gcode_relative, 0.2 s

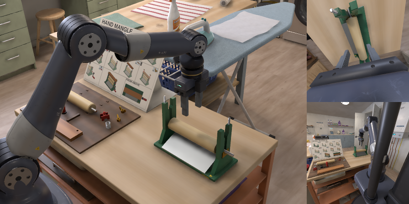R 601 -137 191, 1 -1 -100, 100 -1 1, 54. Base. Camera -169 -763 860, 58 60 -55, 70 -71 -4

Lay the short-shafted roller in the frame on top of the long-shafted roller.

G91 G1 X-6.8 Y38.9 Z12.9 A0.0 B0.0 C0.5 S62.3
